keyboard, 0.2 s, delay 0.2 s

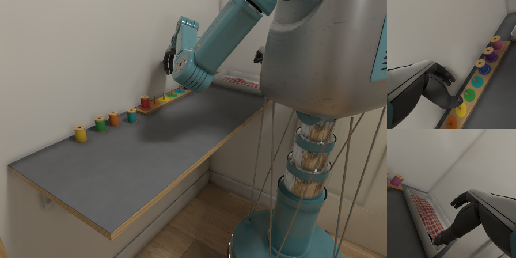R 291 325 1183, -3 86 51, -5 -51 86, 90, tips 16 -5 125, 21 99 125, 4 100 125. L -70 344 1132, -2 100 4, 58 4 -82, 42, tips 15 -19 124, 21 -75 125, 4 -76 126. Base. Camera 461, 1 47 88, 100 -3 0

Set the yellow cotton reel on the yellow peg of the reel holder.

L> a20 s33 q8
